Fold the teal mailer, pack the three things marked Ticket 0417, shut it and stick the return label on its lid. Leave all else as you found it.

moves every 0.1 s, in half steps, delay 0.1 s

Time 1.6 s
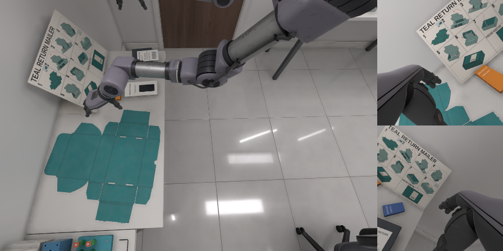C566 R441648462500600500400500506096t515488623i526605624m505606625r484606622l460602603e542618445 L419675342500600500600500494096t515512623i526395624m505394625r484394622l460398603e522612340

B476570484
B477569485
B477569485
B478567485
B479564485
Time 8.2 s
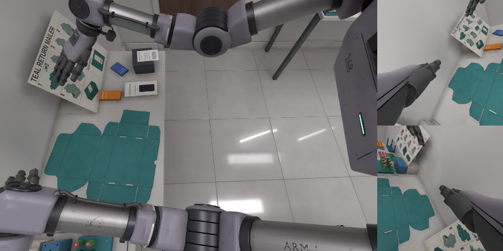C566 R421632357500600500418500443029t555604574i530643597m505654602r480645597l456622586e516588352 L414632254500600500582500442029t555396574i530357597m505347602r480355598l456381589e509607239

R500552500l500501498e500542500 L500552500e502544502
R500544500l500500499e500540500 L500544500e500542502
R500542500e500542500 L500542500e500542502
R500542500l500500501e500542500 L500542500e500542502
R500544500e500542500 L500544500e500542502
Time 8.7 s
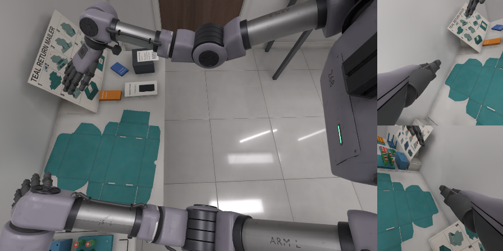C566 R421645357500600500418500443029t555604574i530643597m505654602r480645597l456622585e516599352 L414645254500600500582500442029t555396574i530357597m505347602r480355598l456381589e510618239

R500540500e500542500 L500540500e500542502
R500540500e500542500 L500540500e500542502
R500538500e500540500 L500540500e500542502
R500542500e500540500 L500542500e500542502
R500542500e500542500 L500542500e500542502
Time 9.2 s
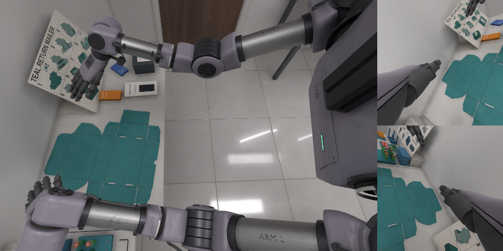C566 R421656357500600500418500443029t555604574i530643597m505654602r480645597l456622585e516610352 L414656254500600500582500442029t555396574i530357597m505347602r480355598l456381589e510629239

R500540500e500540500 L500540500e500542502
R500538500e500540500 L500538500e500542500
R500542500e500540500 L500542500e500542502
R500544500e500542500 L500544500e500542502
R500540500e500540500 L500542500e500542502
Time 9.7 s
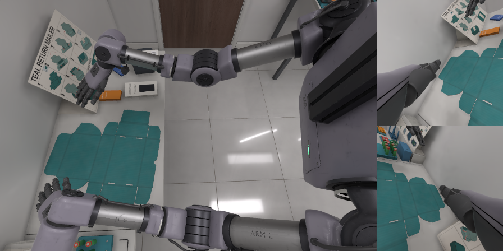C566 R421667357500600500418500443029t555604574i530643597m505654602r480645597l456622585e516621352 L414667254500600500582500442029t555396574i530357597m505347602r480355598l456381589e510640239

R500538500e500542500 L500540500e500542500
R500540500e500542500 L500540500e500542500
R500542500e500540500 L500540500e500540500
R500544500e500542500 L500542500e500542500
R500538500e500540500 L500538500e500540500
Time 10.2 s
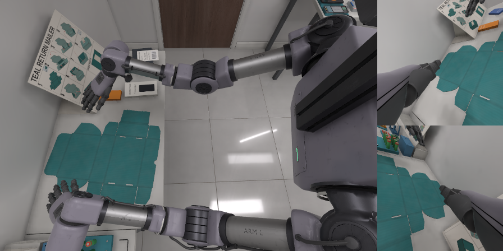C566 R421678357500600500418500443029t555604574i530643597m505654602r480645597l456622585e516632352 L414678254500600500582500442029t555396574i530357597m505347602r480355598l456381589e510651239

R500540500e500540500 L500540500e500540500
R500538500e500540500 L500538500e500540500
R500540500e500540500 L500540500e500540500
R500540500e500540500 L500540500e500540500
R500542500e500540500 L500540500e500542500
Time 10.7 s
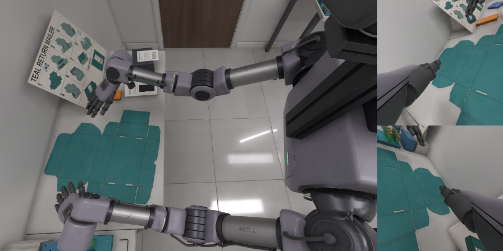C566 R421689357500600500418500443029t555604574i530643597m505654602r480645597l456622585e516643352 L414689254500600500582500442029t555396574i530357597m505347602r480355598l456381589e510662239

R500540500e500540500 L500540500e500542500
R500540500e500540500 L500542500e500542500
R500542500e500542500 L500544500e500542500
R500540500e500540500 L500540500e500540500
R500542500e500542500 L500540500e500542500
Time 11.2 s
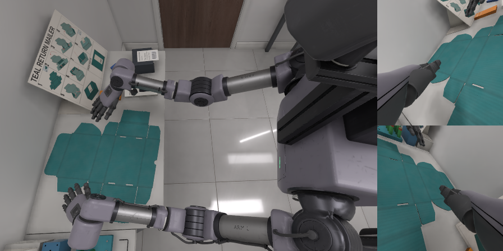C566 R421699357500600500418500443029t555604574i530643597m505654602r480645597l456622585e516654352 L414700254500600500582500442029t555396574i530357597m505347602r480355598l456381589e510673239

R500540500e500542500 L500538500e500542500
R500534500e500540500 L500534500e498540500
R500528500e500538500 L500528500e498538500
R500518500e500526500 L500518500e498526500
R500512500e500514500 L498512500e500514500
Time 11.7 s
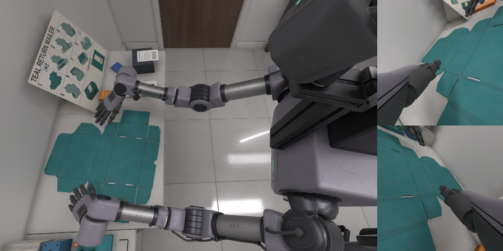C566 R421708357500600500418500443029t555604574i530643597m505654602r480645597l456622585e516664352 L414708255500600500582500442029t555396574i530357597m505347602r480355598l456381589e509682239

hold
L500502500
hold
hold
R502520498 L502520498
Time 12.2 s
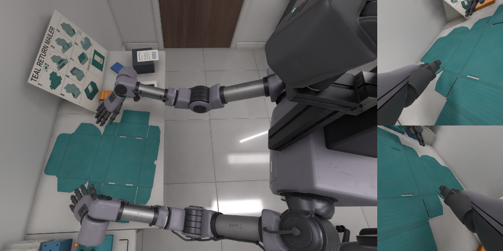C566 R421709357500600500418500443029t555604574i530643597m505654602r480645597l456622585e516664352 L414709255500600500582500442029t555396574i530357597m505347602r480355598l456381589e509683239

R502538498 L502538498
R504544497 L504544497498498500500
R504536499 L504538499
R502526500 L502526500500500500500
R500518500 L500518500
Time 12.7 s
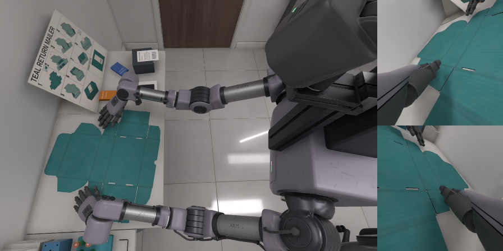C566 R421718357500600500418500443029t555604574i530643597m505654602r480645597l456622585e517666352 L414718254500600500582500443029t555396574i530357597m505347602r480355598l456381589e512685239

R500514498 L500516498
R500512500 L502512500
L502508500
Rm500501499
Li500499499
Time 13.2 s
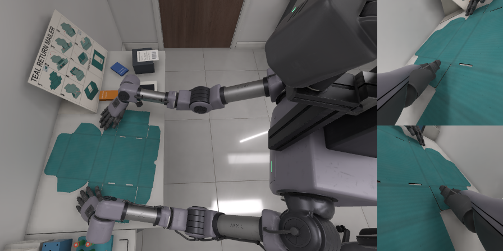C566 R421720357500600500418500443030t555604574i530643597m505655601r480645597l456622585e517666352 L414721254500600500582500443030t555396574i530357597m505346601r480355598l456381589e512686239

Ri500501499m500500499
R500502500m500499501
R500504500m500499501 L500504502i500501501m500502502
R502508500i500499501m500498502 L500506502
Rm500499500 L500506500i500502502
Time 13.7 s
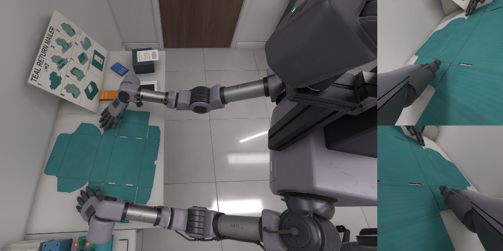C566 R421721357499600500418499443030t555604574i530644596m505654601r480645597l456622585e517666352 L414721254499600500582501443030t555396574i530356597m505346601r480355598l456381589e512686239

Rm500498501 L502506500i500501500m500502503
Rm500499499 Lm500503503
Rm500498501
Rm500499499 Li500501501
R510506500m500499499 L510506498i500501502m500503504
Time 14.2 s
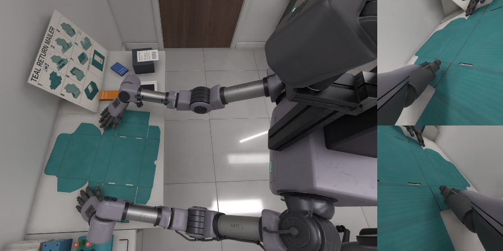C566 R421721357498600499418498443029t555604574i530643597m505654602r480645597l456622585e517666352 L414721254499600500582501443030t555396574i530357596m505346600r480355598l456381589e513686239

R518508499m500501496 L522506498
R526508500m500501497 L534506499
R532508499i500501499m500502495 L543508501m500505505
R536506500m500500498 L547506503
R537504502 L549506502499498496500m500505506
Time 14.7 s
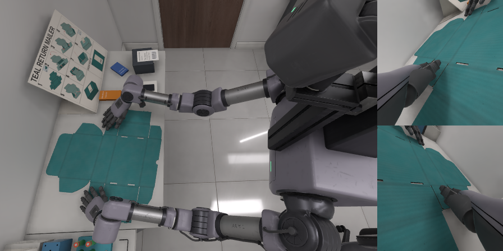C566 R426722357499600500418499443032t555604574i531646594m505656597r480645597l456622585e523674351 L420721254498600500582502443030t555396574i530356596m505345600r480355598l456381589e519691238

R537504504500498498500i500499501m500498504 L549506502m500505506
R537504504i500498502m500498505 L549506502
R537502504502498498500i500498501 L549506502497500496500
R537504504i500498502m500496505 L549508502m500506506
R537504504500498498500i500497503m500497504 L549508502
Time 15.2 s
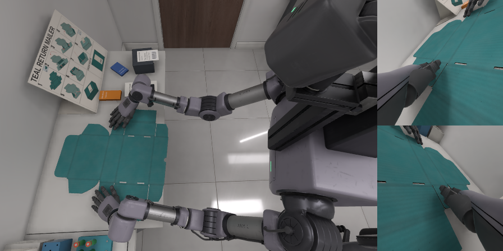C566 R434721357499600500419499442031t555604574i530644595m505656599r480645597l456622585e530683350 L432721255498600500583502444030t555396574i530357597m505346601r480355598l456381589e530698238

R539504504m500497504 L549506504
R539506504501498496500i500497503m500497505 L551506504
R539506504501498496500i500497503m500496505 L551508502499498494500m500506506
R539506504m500496504 L549508502i500501501m500506507
R539506504502498498500i500497503m500497503 L551508502497500496500
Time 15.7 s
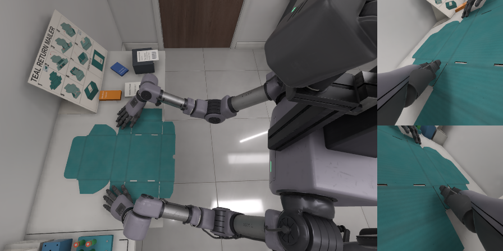C566 R443721358499600499419498441030t555604574i530643597m505655600r480645597l456622585e537689350 L443721256498600501584502445029t555396574i530357597m505346601r480355598l456381589e540702239

R539506504i500497503m500496505 L551508502497500496500
R539506504501498496500i500497503m500495505 L549506502
R535506503m500495506 L543506501
R529506503501498496500m500495505 L537508502
R527508502i500498503 L531508501
